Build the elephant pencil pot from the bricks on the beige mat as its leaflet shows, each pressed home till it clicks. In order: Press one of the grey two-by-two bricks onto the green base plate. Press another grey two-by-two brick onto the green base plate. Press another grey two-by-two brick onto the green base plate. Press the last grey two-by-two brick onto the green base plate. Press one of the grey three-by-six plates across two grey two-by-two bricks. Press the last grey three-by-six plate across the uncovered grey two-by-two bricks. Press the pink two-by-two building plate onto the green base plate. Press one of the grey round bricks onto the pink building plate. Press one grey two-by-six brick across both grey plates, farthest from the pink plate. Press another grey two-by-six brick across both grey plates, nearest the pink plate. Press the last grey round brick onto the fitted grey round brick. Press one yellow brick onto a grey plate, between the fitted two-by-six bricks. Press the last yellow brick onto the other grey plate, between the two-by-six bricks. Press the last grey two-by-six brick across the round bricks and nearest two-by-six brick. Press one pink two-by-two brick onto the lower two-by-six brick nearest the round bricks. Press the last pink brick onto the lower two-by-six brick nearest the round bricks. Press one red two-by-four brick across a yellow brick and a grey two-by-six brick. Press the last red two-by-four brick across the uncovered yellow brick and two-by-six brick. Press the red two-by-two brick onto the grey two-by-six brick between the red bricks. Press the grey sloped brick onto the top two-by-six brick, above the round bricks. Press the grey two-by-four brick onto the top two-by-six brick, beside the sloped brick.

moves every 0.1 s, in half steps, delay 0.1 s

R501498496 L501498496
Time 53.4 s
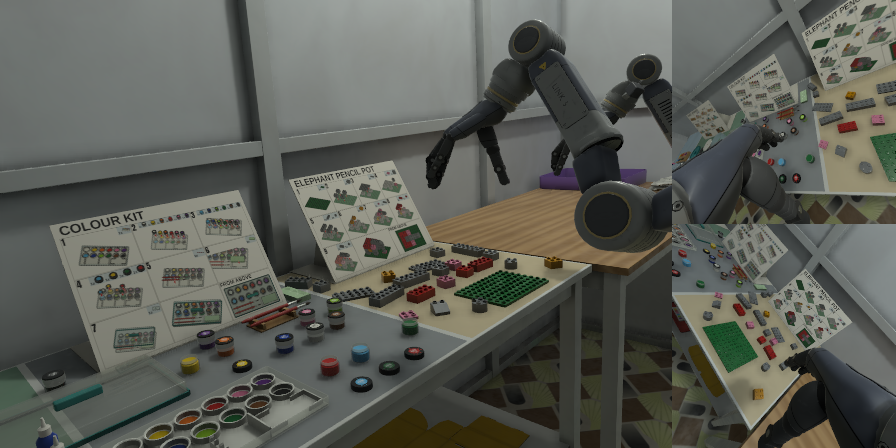C512 R640545545500600500408500539096t515488623i521606624m504606625r487607622l472604602e696560519 L555534473500600500592500461096t515512623i521394624m504394625r487393622l472396602e592543416

hold
Ri501500500r500489501l500498501
Ri502500500m501500500r500458494l502476507
Rm502500500r502437467l506446496
Rm502500500r503449447l507439468
Ri501500500r502476456l505461455
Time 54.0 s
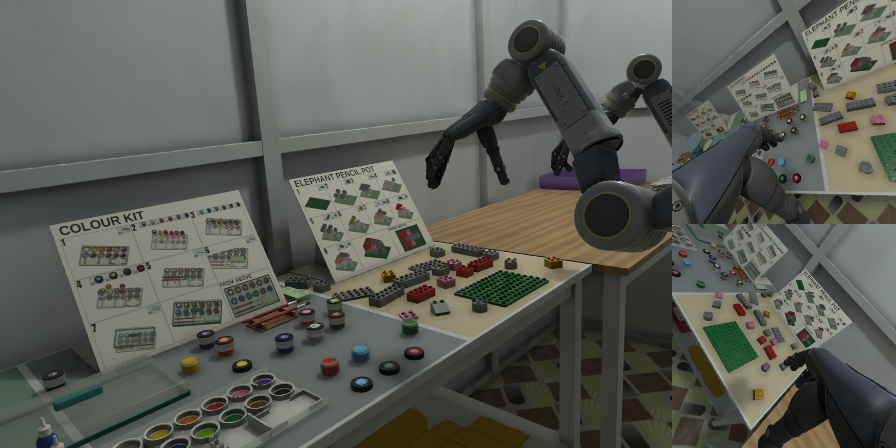C512 R640545545500600500408500539096t515488623i523605624m505606625r488563614l474577609e696560519 L555534473500600500592500461096t515512623i521394624m504394625r487393622l472396602e592543416

Rr501496479l501489465
Rl500501483
Rr500500498
Rr500501496l501500497 L502500480
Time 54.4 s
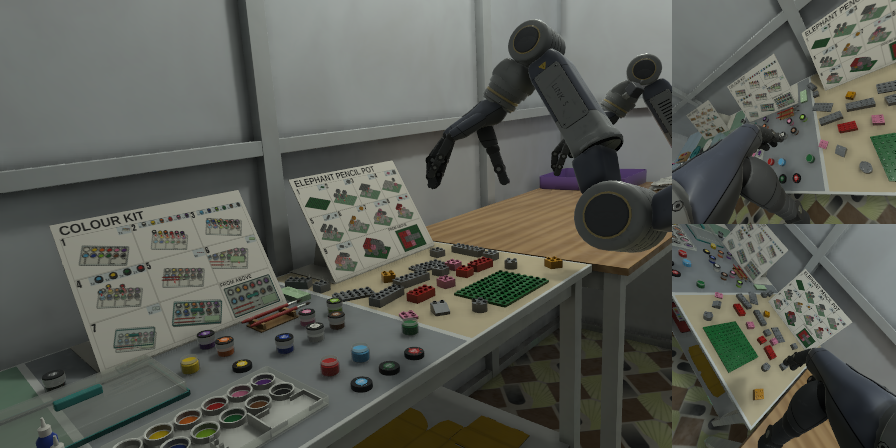C512 R640545545500600500408500539096t515488623i524605624m506606625r490539570l478539563e696560519 L555534473500600500592500461096t515512623i521394624m504394625r487393622l472396602e592543416

L501500453500504500500
Rr500500498 L503500435502506500500e518534493
Rr500500499 L502500431502504500500e563540529
R502498498 L503504433500504500500e582530547
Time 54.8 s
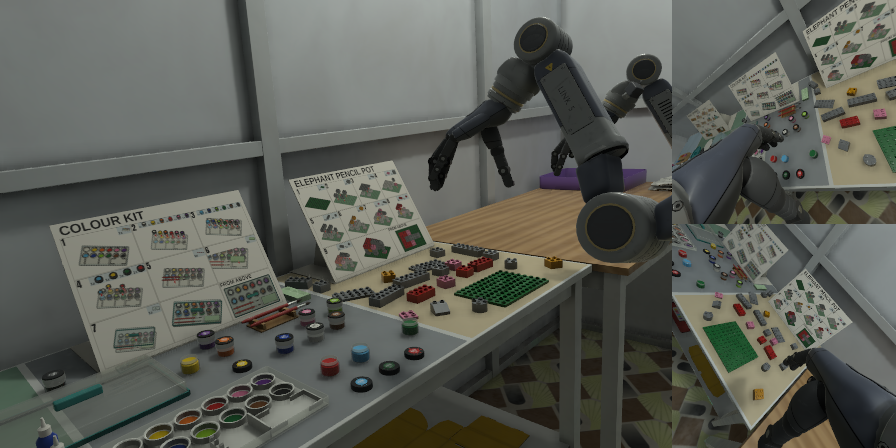C512 R640545545500600500408500539096t515488623i524605624m506606625r490540567l479539560e696560519 L555534465500600501591500459096t515512623i521394624m504394625r487393622l472396602e593548414

L503506425498506500500e577518542
L500506408498506502500e568506536
L499508396498506502500e559496532
L501508392498506500500e545484531
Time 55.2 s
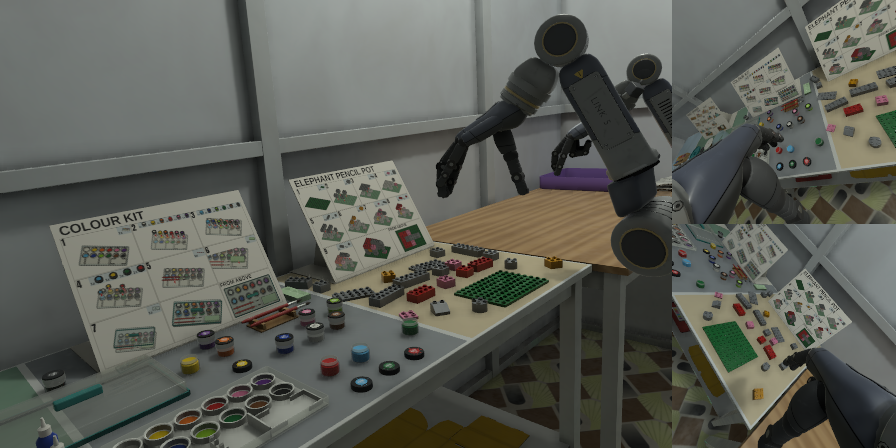C512 R640545545500600500408500539096t515488623i524605624m506606625r490540566l479539560e696560519 L556535449500600501590501456096t515512623i521394624m504394625r487393622l472396602e609552422

L501506394498506500500e532472531
L503508396496508499500e521462529
L503506396496508499500e507452526
L501506394498508500500e495444525
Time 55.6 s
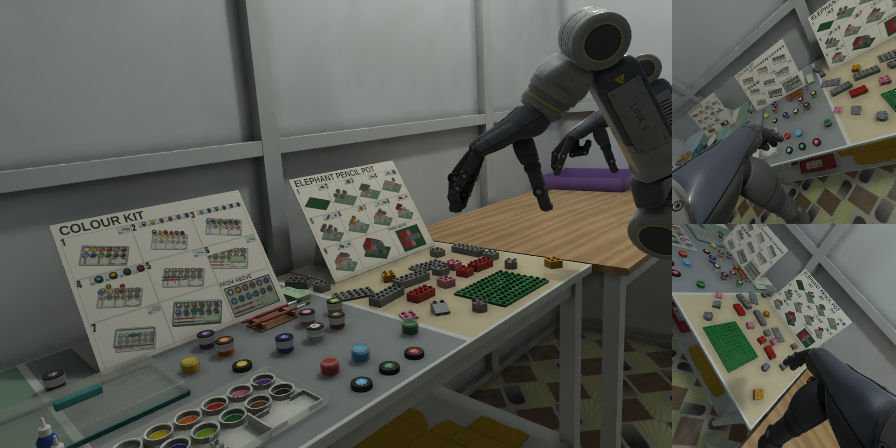C512 R640545545500600500408500539096t515488623i524605624m506606625r490540566l479539560e696560519 L556538423500600501587500450096t515512623i521394624m504394625r487393622l472396602e617545430

L501506394500506500500e482436521
L501506396498506500500e467428512
L501506396498508500500e456424505
L503506396498508502500e445420491
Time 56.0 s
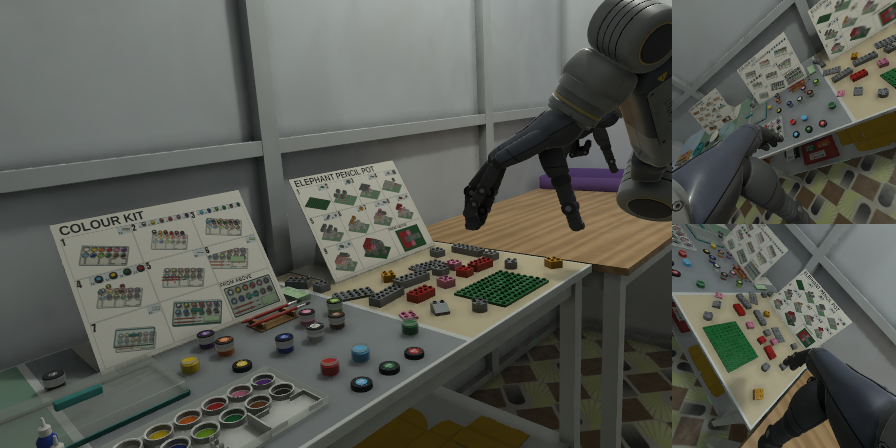C512 R640545545500600500408500539096t515488623i524605624m506606625r490540566l479539560e696560519 L556539401500600500584500446096t515512623i521394624m504394625r487393622l472396602e610529433

L503506394500508502500e437416481
Re500502498 L501506394500508500500e428416465
L501506396498508500500e424424450
L501506396498506500500e429422439
